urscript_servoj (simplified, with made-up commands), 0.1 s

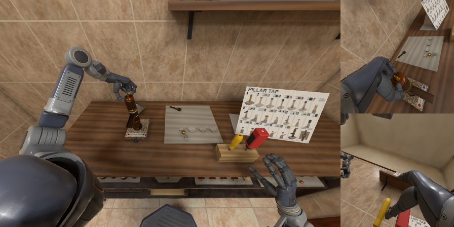R joints 84 -6 -34 87 127 -103 -97, 377 -236 175, 70 71 7, -12 2 99, 96, tips 15 -12 123, 21 106 124, 4 106 125, -13 107 122, -28 104 102. L joints 68 77 -49 79 90 -95 -12, 494 372 271, -10 -20 -98, -91 41 1, 18, tips 17 -23 106, 17 -69 108, 6 -43 74, -10 -40 66, -22 -39 60. Torso joints 547. Base. Head 18 44. Camera 111 27 612, 68 22 -70, 31 -95 0
right: servoj([1.4707, -0.1008, -0.5882, 1.5179, 2.2197, -1.7942, -1.6901])
right: rq_move(0)
right: set_thumb([0.015, -0.012, 0.123])
right: set_index([0.021, 0.106, 0.124])
right: set_middle([0.004, 0.106, 0.125])
right: set_ring([-0.013, 0.107, 0.122])
right: set_little([-0.028, 0.104, 0.102])
left: servoj([1.1795, 1.3452, -0.8467, 1.3828, 1.5641, -1.6623, -0.2116])
left: rq_move(208)
left: set_thumb([0.017, -0.023, 0.106])
left: set_index([0.017, -0.069, 0.108])
left: set_middle([0.006, -0.043, 0.074])
left: set_ring([-0.010, -0.040, 0.066])
left: set_little([-0.022, -0.039, 0.060])
set_torso([0.547])
set_base([0.000, 0.000, 0.0000])
set_head([0.3150, 0.7671])

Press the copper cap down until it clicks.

left: servoj([1.1827, 1.3341, -0.8504, 1.3867, 1.5581, -1.6583, -0.2172])
left: rq_move(218)
left: set_thumb([0.017, -0.025, 0.106])
left: set_index([0.017, -0.066, 0.107])
left: set_middle([0.006, -0.043, 0.073])
left: set_ring([-0.010, -0.040, 0.065])
left: set_little([-0.021, -0.039, 0.059])
